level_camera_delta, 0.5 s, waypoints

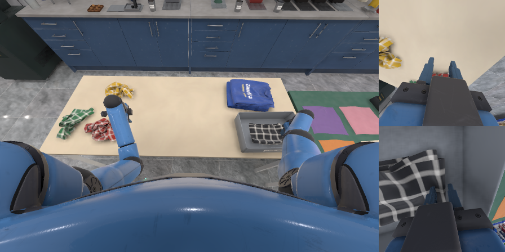R 680 815 377, 17 99 -1, 99 -17 1, 30. L -391 697 430, -12 97 21, 14 23 -96, 40. Base. Head 0 62. Camera 850, 0 88 47, 100 0 0

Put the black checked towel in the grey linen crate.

R513496500500500494500 L500500500
